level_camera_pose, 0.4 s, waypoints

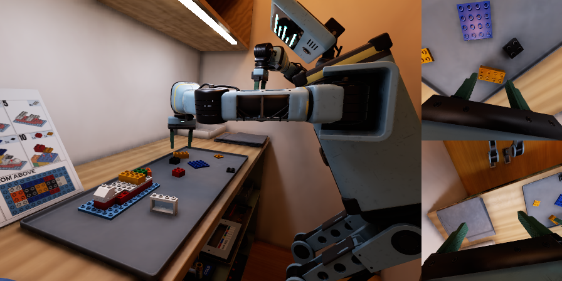R 243 0 1102, 1 100 0, -46 0 -89, 110. L -114 228 889, 0 100 -1, -97 0 -25, 62. Camera 1125, 1 22 98, 100 -6 0
R561500526501600500454500411110 L472557472500600499403500475062

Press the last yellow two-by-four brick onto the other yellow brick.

R561500525 L472560473500600499403500475062
